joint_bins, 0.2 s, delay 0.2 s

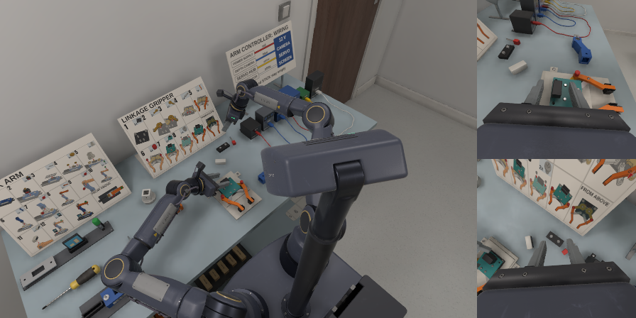R joints 34 50 50 58 141 -65 -37, 664 -300 144, 35 31 -88, 65 -76 -1, 41. L joints 26 88 76 93 110 -42 -32, 494 -130 62, 3 -84 -55, -100 -4 1, 50. Torso joints 498. Base. Camera -112 228 1007, 52 -39 -76, -66 -75 -6

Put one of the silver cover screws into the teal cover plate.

131 136 126 130 125 134 120 94 141 100 115 156 66 144 223 149 130 128 128 128
